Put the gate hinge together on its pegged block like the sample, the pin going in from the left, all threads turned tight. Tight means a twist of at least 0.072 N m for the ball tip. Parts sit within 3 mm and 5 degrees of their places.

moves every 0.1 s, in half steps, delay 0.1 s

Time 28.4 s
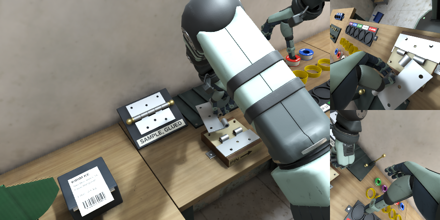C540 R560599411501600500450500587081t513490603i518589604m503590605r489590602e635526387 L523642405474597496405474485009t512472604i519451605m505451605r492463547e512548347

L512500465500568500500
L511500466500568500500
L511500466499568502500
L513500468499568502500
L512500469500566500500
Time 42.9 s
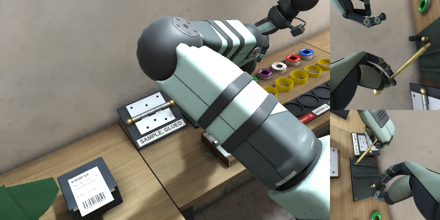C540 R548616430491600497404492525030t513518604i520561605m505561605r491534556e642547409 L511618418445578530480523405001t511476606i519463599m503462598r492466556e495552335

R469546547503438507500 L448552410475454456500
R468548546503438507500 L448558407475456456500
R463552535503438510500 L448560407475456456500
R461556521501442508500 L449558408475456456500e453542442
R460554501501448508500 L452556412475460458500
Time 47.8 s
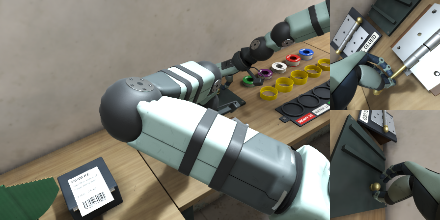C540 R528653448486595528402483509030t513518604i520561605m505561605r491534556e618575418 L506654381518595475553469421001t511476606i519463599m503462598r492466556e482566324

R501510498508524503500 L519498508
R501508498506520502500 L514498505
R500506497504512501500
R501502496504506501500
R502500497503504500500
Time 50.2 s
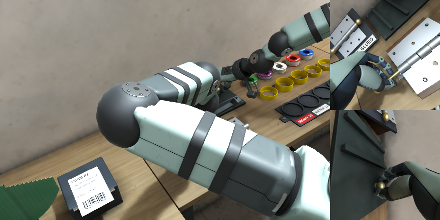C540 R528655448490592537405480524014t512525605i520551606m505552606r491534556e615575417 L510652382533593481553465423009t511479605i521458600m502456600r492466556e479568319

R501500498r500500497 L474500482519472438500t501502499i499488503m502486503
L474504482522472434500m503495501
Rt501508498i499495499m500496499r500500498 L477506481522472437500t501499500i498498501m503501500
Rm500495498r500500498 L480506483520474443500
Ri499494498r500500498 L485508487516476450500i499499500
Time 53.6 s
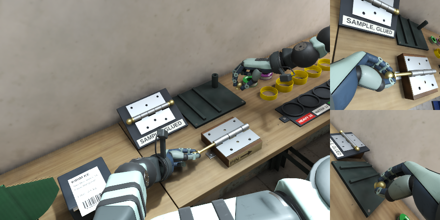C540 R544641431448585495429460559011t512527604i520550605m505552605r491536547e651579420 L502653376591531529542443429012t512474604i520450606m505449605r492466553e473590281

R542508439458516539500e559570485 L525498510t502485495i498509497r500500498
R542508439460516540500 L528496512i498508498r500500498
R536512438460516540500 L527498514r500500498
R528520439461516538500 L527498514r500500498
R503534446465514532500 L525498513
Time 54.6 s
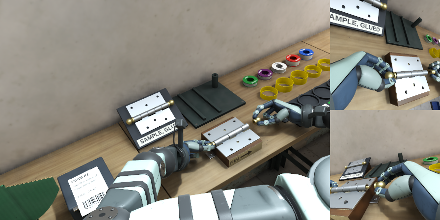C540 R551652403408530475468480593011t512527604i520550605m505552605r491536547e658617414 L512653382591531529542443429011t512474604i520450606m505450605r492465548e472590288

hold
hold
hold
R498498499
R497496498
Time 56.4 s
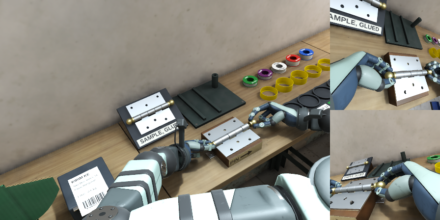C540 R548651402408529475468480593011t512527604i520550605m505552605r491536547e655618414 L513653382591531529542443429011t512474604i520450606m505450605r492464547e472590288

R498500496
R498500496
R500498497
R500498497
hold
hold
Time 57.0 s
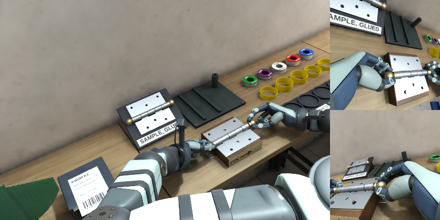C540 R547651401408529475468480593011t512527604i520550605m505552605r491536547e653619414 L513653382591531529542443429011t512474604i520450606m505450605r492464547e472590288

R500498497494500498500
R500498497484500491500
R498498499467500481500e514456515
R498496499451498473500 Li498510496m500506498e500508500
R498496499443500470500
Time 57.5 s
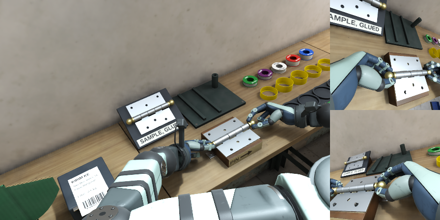C540 R546651401411533468467501594010t512528604i520549605m505552605r491536547e655614416 L513653382591531529542443429011t513474604i520450606m505450605r492464547e472590288

R497496500444500468500
R499496502443500467500
R499496502441500466500
R500498503449502469500
R502496501466502479500
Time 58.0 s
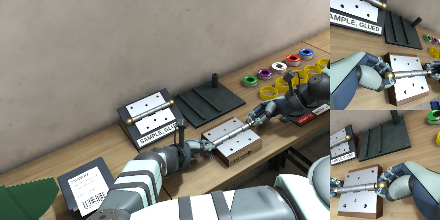C540 R546651401422536448475558578010t511528604i520549605m505552605r491536547e652591421 L513653382591531529542443429011t512474604i520450605m505450605r492464547e472591288

R504496501482500487500
R508498503
R509498504
Rt503512496
L503498500500498500500
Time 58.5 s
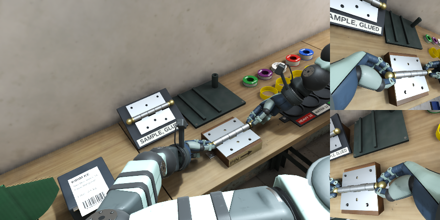C540 R547651401425536444481569570010t512528604i520549605m505552605r491536547e649586421 L513653382591531529541443429011t513474604i520450605m505450605r492464547e472591288

hold
R508498503 L503498500500500500500
hold
hold
R506498502496500499500t501506498i499496498m500496498
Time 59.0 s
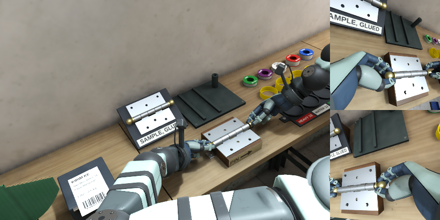C540 R547651401425536444481569570010t513528604i520549605m505552605r491536547e649586421 L513653382591530529542443429011t513474604i520450605m505450605r492464547e472591288

R505498503491500496500t500501500i500499500m500499500
R505498503490502493500t500499500i500501500m500501500
R503498502492502494500
R503498502494500498500t500499500i500501500m500501500
Ri500501500
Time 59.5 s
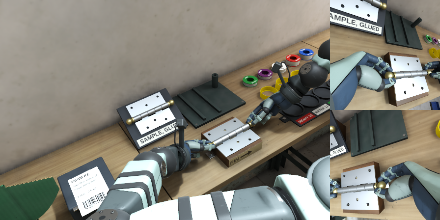C540 R547651401427535442484575565014t512526604i520551605m505554606r491536547e648585421 L513653382591530529542443429011t512474604i520450605m505450605r492464547e472591288

R504498501505498503500t500496500i500505500m500504500
R503496500514496508500t500493500i500509500m500508499r500499504
R502496501522494513500
R503496502526492518500m500503500r500499505
R503494502528492520500r500499504
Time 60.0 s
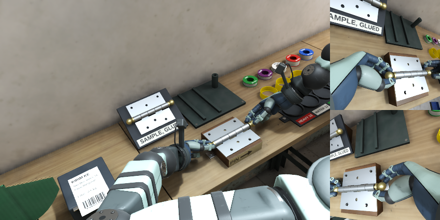C540 R547651401426536443476565572029t512519604i520560605m505562605r491535551e650586421 L513653382591530529542443429011t512474604i520450605m505450605r492464547e472591288

R503494500529492518500r500499504
R503494500529492518500m500499500
R504494498528492520500e523532494
R506494499528492520500
R506494499528492520500
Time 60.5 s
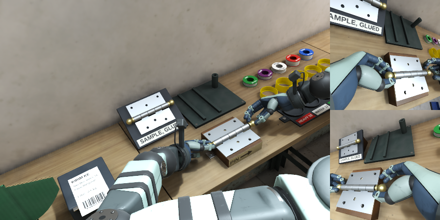C540 R547649402424537447461538584029t512519604i520560605m505561605r491534555e656592420 L513653382591530529542443429011t512474604i520450605m505450605r492464547e472591288

R504494498529492518500
R504494498529492518500
R506494499526494518500
R508496496523494516500
R513498482513496509500
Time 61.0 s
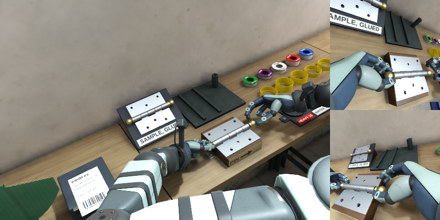C540 R548648402420537452451507587029t512519604i520560605m505561605r491534555e660600418 L513653382591530529542443429011t512474604i520450605m505450605r492464547e472591288

R516506470
R514532476
R507558490e490540493
R494544505m499494499e484526499
R487512518i498494499e485502504
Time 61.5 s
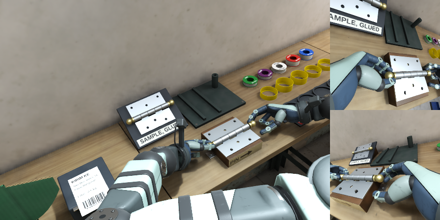C540 R550655398420537453450503587032t512519604i521564606m505562605r491534555e660606416 L513653382591530529542443429011t512474604i520450605m505450605r492464547e472591288

R489468519m500499500e500476507
R498442506i499500500
R509458487m500501500
R517492473
R515530479
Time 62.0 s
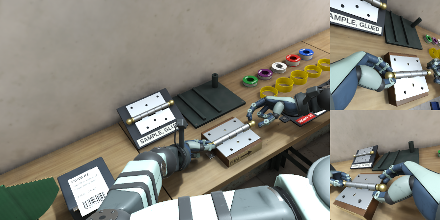C540 R549648399420537452450503587030t512518604i519561605m505561605r491534555e661602417 L513653382591530529542443429011t512474604i520450605m505450605r492464547e472591288

R507558490
R495546507m500494499
R487514518i499494499
R489468519m500499500
R498442506i500499500
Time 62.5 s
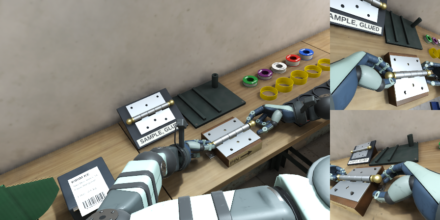C540 R548655401420536452450503586029t512518604i519561605m506560605r491534555e658607417 L513653382591530529542443429011t512474604i520450605m505450605r492464547e472591288

R510458485
R518492474
R515532479e503530492
R507558490e490540493
R494544505m499494499e481526499
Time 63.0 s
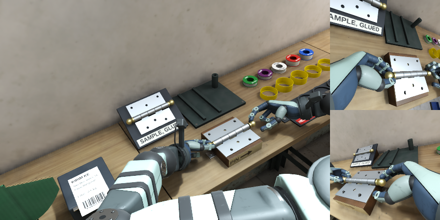C540 R550652399419536453451503587033t512518604i521564606m506564606r491534555e661604417 L513653382591530529542443429011t513474604i520450605m505450605r492464547e472591288

R487514518
R489468519m500499500
R498442506m500501500
R509458487
R518492474
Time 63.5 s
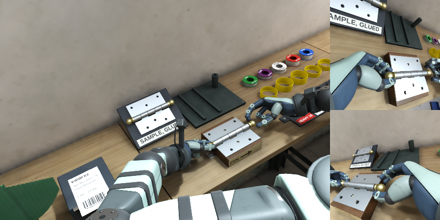C540 R548648401420537452450503587029t512518604i520560605m505560605r491534555e660603417 L513653382591530529542443429011t512474604i520450605m505450605r492464547e472591288

R515532479
R507558490m500498500
R495546507m500494499
R487514518
R489468519m500499500
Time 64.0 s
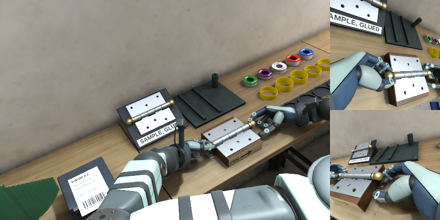C540 R549656400420536452450503587030t512518604i520561605m505561605r491534555e659607417 L513653382591530529542443429011t512474604i520450605m505450605r492464547e472591288

R498442506e515468503
R510458485
R518492474
R512530479
R505558489
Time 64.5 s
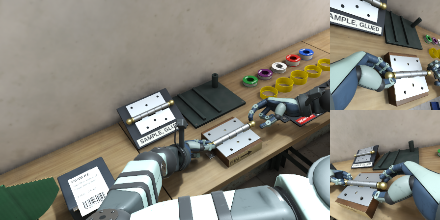C540 R549648398420536453450503587031t512518604i520560605m506564606r491534555e661603417 L513653382591530529542443429011t512474604i520450605m505450605r492464547e472591288

R497546505m499494499
R489514519
R489468519m500499500
R497442508m500501500
R502456501
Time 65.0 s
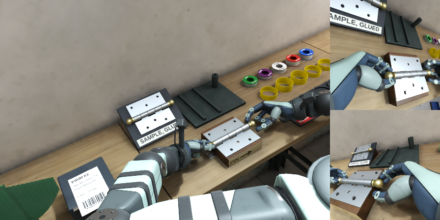C540 R547651401420536452450503586029t512518604i520560605m505560605r491534555e659605417 L513653382591530529542443429011t512474604i520450605m505450605r492464547e472591288

hold
hold
hold
hold
R509500484
R515506472 L504498501
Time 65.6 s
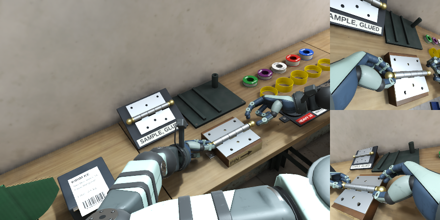C540 R548648401420537452450503586030t512518604i520560605m505561605r491534555e660602418 L513653382591530529542443429011t512474604i520450605m505450605r492464547e472591288

R513532478
R507558490m500498500 L506498499
R495546507500498500500m500494499e485530497
R489512519
R491466520m500499500
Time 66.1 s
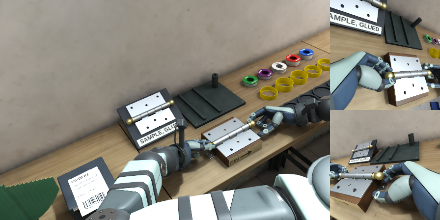C540 R548656399420536452450503586030t512518604i520561605m505561605r491534555e659608417 L513653382591530529542443429011t512474604i520450605m505450605r492464547e472591288

R500442507
R510458485
R517492473
R514530480
R507558490 L504498501
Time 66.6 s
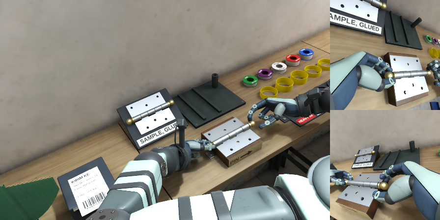C540 R549648398420536453450502587031t512518604i520560605m506564606r491534555e661603417 L513653382591530529542443429011t512474604i520450605m505450605r492464547e472591288

R495548507
R489514519 Lt504484495
R492468519
R500442507
R511458488e518482498
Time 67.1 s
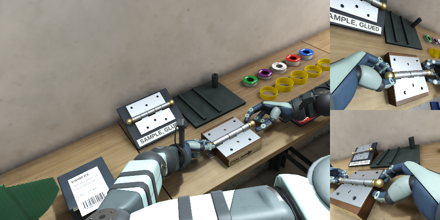C540 R547651401420536452450503586029t512518604i520560605m505560605r491534555e658605417 L513653382591530529542443429011t513474604i520451605m505450605r492464547e472591288

R517492473
R513532478
R507558490
R495546507
R489514519
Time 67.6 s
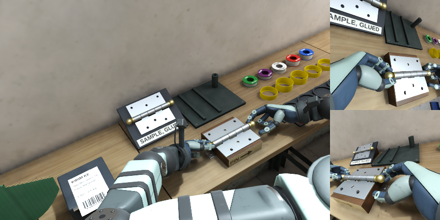C540 R549655398420537452450503586032t512518604i520564606m505561606r491534555e660607417 L513653382591530529542443429011t513474604i520451605m505450605r492464547e472591288

R491468520
R500442507
R512458486
R518494474
R513532478
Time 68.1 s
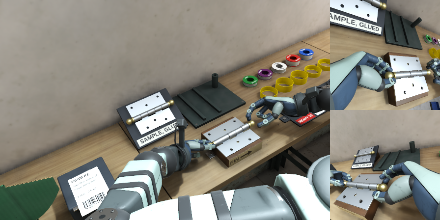C540 R548648399420537452450503586030t512518604i520560605m505561606r491534555e660602417 L513653382591530529542443429011t513474604i520450605m505450605r492464547e472591288

R505558489e490542493
R495546507
R491512520
R492468519
R498442506
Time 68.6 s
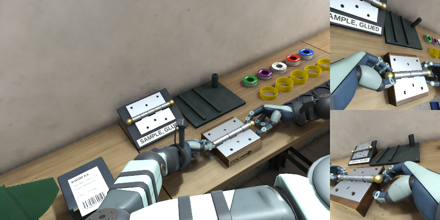C540 R547655401420537452449503586029t512518604i520561605m505560605r491534555e658607417 L513653382591530529542443429011t513474604i520450605m505451605r492464547e472591288

R509458487
R518492474
R515532479
R507558490
R495546507
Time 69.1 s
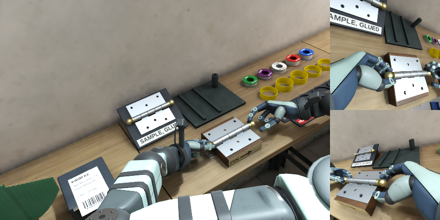C540 R549652398420536453450502587033t512518604i520564606m506565606r491534555e660605417 L513653382591530529542443429011t513474604i520450605m505451605r492464547e472591288

R489514519
R491468520 Lt502484495i498509497
R500442507
R511458488e520480499
R517492473e515510493
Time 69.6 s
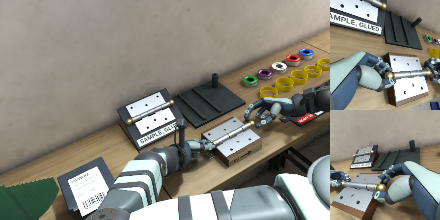C540 R547648401420536452450502586029t512518604i520560605m505560605r491534555e659603418 L513653382591530529542443429011t513474604i520450606m505450605r492464547e472591288

R513532478
R507558490
R495546507
R489514519
R492468519
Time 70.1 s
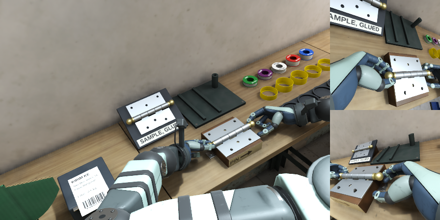C540 R548656399420536452450503586030t512518604i520561605m505561606r491534555e659608416 L513653382591530529542443429011t512474604i520450606m505450605r492464547e472591288

R500442507
R511458488
R518492474
R513532478
R505558489
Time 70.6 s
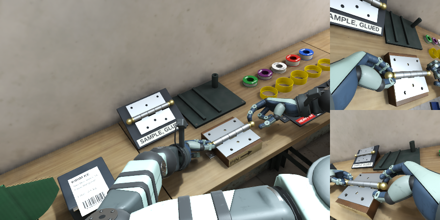C540 R549648398420536453450502587031t512518604i520560605m506564606r491534555e661603417 L513653382591530529542443429011t512474604i520450606m505450605r492464547e472591288

R495546507
R491514520
R493468520e502480504
R499442509e512468504
R502456501
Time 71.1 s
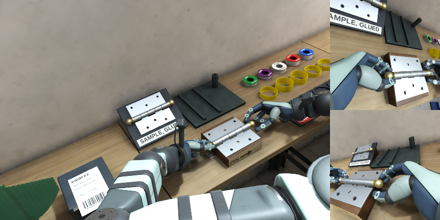C540 R547651401420536452450503586029t512518604i520560605m505560605r491534555e658606417 L513653382591530529542443429011t512474604i520450606m505450605r492464547e472591288

hold
R503498500
hold
R504498498
R511500484
R520506472
